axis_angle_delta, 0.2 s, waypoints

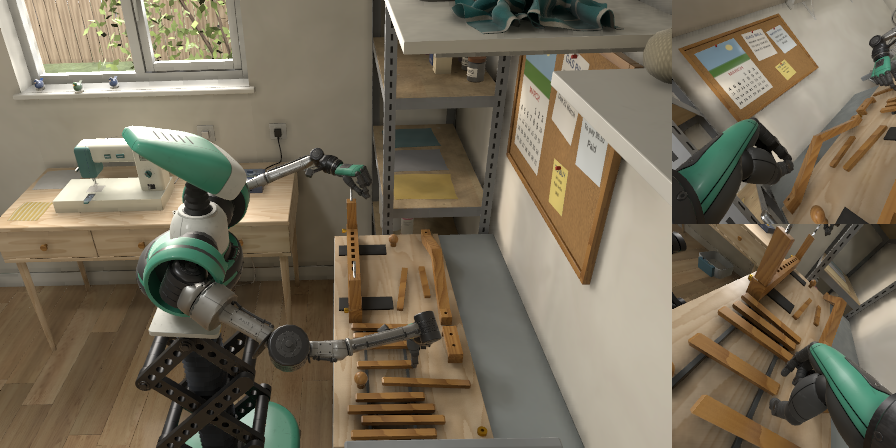R 593 -171 60, 0 0 -100, 0 100 0, 23, tips 15 21 124, 15 73 126, 6 43 74, -10 40 66, -21 40 59. L 491 430 230, 53 -35 -77, -64 42 -64, 0, tips 15 -42 125, 17 -53 126, 6 -44 68, -10 -41 61, -21 -40 55. Base. Camera 425 -1316 1185, -2 85 -52, 100 0 -3

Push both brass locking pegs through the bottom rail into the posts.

right position: 0.0 0.0 0.0; rotation: -0.87 -0.50 -0.04 0.1; thumb: 0.0 0.0 0.0; index: 0.0 0.0 0.0; middle: 0.0 0.0 0.0; ring: 0.0 0.0 0.0; little: 0.0 0.0 0.0
left position: -5.6 1.7 0.2; rotation: -0.13 -0.87 -0.47 5.4; gripper: 0.0; thumb: 0.1 -0.4 -0.1; index: 0.1 0.5 -0.1; middle: 0.0 0.0 0.0; ring: 0.0 0.0 0.0; little: 0.0 0.0 0.0
base: 0.0 0.0 0.0
